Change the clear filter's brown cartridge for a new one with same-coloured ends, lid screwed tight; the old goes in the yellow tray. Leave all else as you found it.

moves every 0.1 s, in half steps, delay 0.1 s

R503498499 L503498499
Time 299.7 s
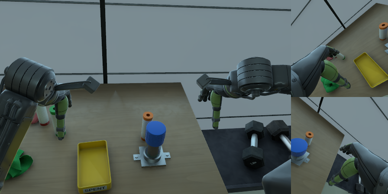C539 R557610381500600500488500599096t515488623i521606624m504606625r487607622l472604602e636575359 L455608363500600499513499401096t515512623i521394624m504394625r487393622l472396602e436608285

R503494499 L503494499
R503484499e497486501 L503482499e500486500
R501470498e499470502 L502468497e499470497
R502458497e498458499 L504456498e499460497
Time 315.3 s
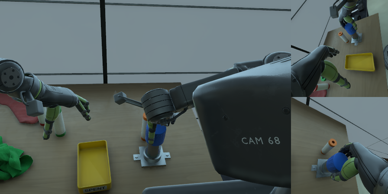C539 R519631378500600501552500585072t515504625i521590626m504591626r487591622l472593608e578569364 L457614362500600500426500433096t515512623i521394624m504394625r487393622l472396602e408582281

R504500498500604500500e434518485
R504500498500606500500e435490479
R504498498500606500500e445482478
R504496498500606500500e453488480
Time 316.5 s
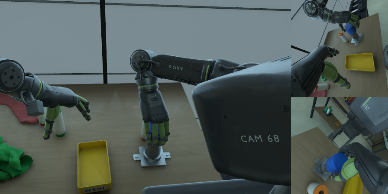C539 R520632378501600500517500401072t515504625i521590626m504591626r487591622l472593608e576573364 L457614362500600500426500433096t515512623i521394624m504394625r487393622l472396602e408582281

R503496495499608502500e605482513
R502496497499606502500
R502498497502604501500
R502498497502604501500
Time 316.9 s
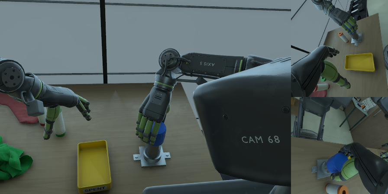C539 R520632378501600500440500420072t515504625i521590626m504591626r487591622l472593608e598568366 L457614362500600500426500433096t515512623i521394624m504394625r487393622l472396602e408582281

R502498497501608503500
R502498497502606501500
R500498496502590501500
R500498496502572501500
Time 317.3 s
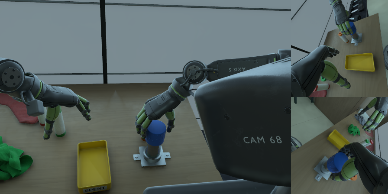C539 R520632378501600500401501487072t515504625i521590626m504591626r487591622l472593608e607551360 L457614362500600500426500433096t515512623i521394624m504394625r487393622l472396602e408582281

R502498497502546501500
R504498498
hold
hold
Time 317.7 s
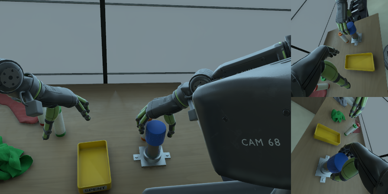C539 R520632377500600500401500515072t515504625i521590626m504591626r487591622l472593608e603542355 L457614362500600500426500433096t515512623i521394624m504394625r487393622l472396602e408582281

hold
hold
R501496498500500500500t500504500i500496500m500495500r500496500l500495501
R501494498
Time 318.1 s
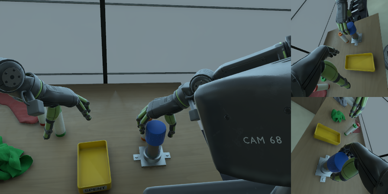C539 R520632377500600500401500515072t515504625i521590626m504591626r487591622l472592608e603542355 L457614362500600500426500433096t515512623i521394624m504394625r487393622l472396602e408582281

Rt500504500i500496500m500495500r500496500l500494501
Rt500504500i500496500m499495500r500496500l500494500
Rt500504500i500496500m499495500r500495500
Rt500504500i500496500m500495500l500496500
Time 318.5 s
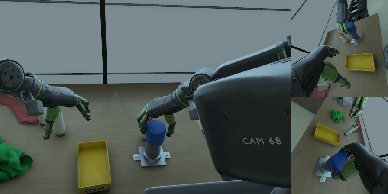C539 R520632377500600500401500515061t515509625i521585626m504584626r488586622l472584609e603542355 L457614362500600500426500433096t515512623i521394624m504394625r487393622l472396602e408582281

Rt500504500i500501500m500499500r500495500l500495500
R504498498500496500500t500504500r500495500l500495500
R502498497500474500500i500498500m500498500r500495500l500499500
R502498497500446500500t500512499i500492500m500494499
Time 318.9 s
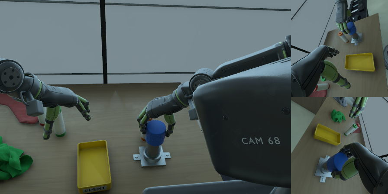C539 R520632377500600500401500511058t516512625i521585626m504584626r488580622l472578609e605546357 L457614362500600500426500433096t515512623i521394624m504394625r487393622l472396602e408582281

R503496499500420500500t501522496i500487498m501491498e521604541
R502496501500402500500t501525495i500487498m501491498
R502496501499394502500t500526495i500486498m501489498r500498500l500498500
R501496498499394502500i499485499m500488498
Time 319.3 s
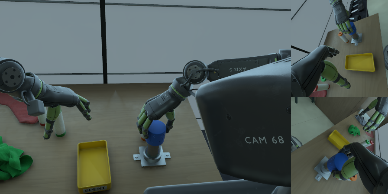C539 R520632377501600500409501459054t517514624i521582625m504583625r488578622l472580609e607562364 L457614362500600500426500433096t515512623i521394624m504394625r487393622l472396602e408582281

R499496497502394501500r500498500
R499496497502392501500
R499496497500392500500
R498496496501394498500e391530486
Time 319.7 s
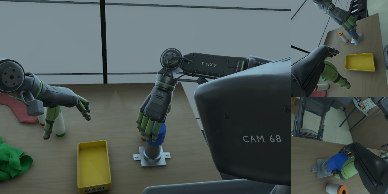C539 R521632378499600500476500403053t517513624i521581626m503582626r488576622l472578609e583573366 L457614362500600500426500433096t515512623i521394624m504394625r487393622l472396602e408582281

R498496496501394498500
R499496494501392498500t498527495m501490498
R499496494503392499500e428470472
R499496494503394499500e446456473
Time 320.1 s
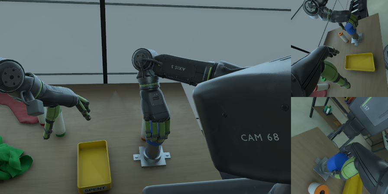C539 R521631379499600500553500415053t517513625i521580626m504581626r488575622l472578609e566574361 L457614362500600500426500433096t515512623i521394624m504394625r487393622l472396602e408582281

R500496493501392498500
R500498493501392498500e491482492
R500498493501392498500t496528494i500487498e508494503
R503496492501392498500e524500510
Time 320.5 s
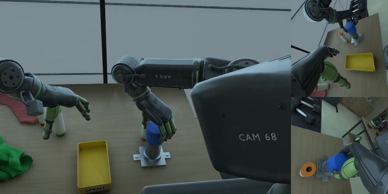C539 R520631379499600500596501471053t518513625i521580626m504581626r488575622l472578609e563569359 L457614362500600500426500433096t515512623i521394624m504394625r487393622l472396602e408582281

R503496492503392499500e537496513
R503498492503392499500e544500516
R503496492501392498500e553500517
R504496493500392500500e559478511
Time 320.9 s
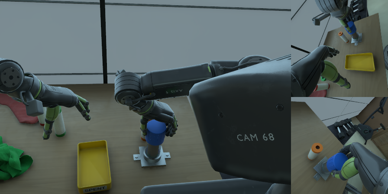C539 R519631379500600500587500549053t518513625i522581626m504581626r488575622l472578609e571569362 L457614362500600500426500433096t515512623i521394624m504394625r487393622l472396602e408582281

R504496493502392501500t495527494e568456504
R506496494503392499500e578474506
R506496494501392498500e589498508
R508496495500392500500e595502502
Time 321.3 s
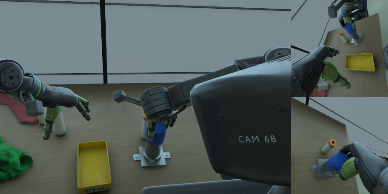C539 R519631378500600500525500597053t517514624i522581626m504582626r488575622l472578609e586564364 L457614362500600500426500433096t515512623i521394624m504394625r487393622l472396602e408582281

R508496495500394500500
R508494495502394501500
R507494497502404501500
R506492499502410501500t497525495i498485498m501488498r500496499
